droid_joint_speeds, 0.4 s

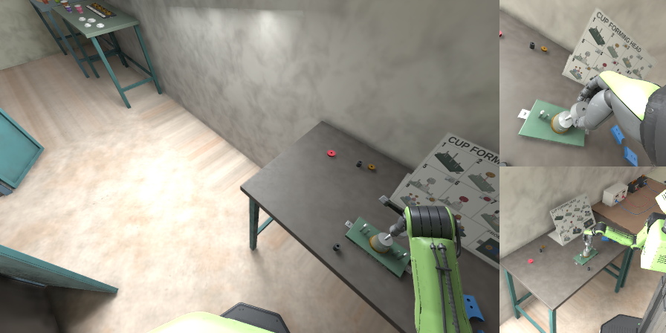R joints 4 27 114 -92 48, 473 -343 149, 0 0 -100, 73 -69 0, 33, tips 15 21 124, 25 67 125, 6 70 125, -10 43 56. Torso joints 803. Base. Camera 123 18 752, 60 15 -78, 25 -97 0

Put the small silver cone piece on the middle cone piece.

[-0.05, -0.03, -0.13, 0.21, -0.07, 0.81, 0.000, 0.000, 0.000, 0.000, 0.000, 0.000, 0.000, 0.000, 0.000, 0.000, 0.000, 0.000, 0.000, 0.000, 0.000, 0.000]
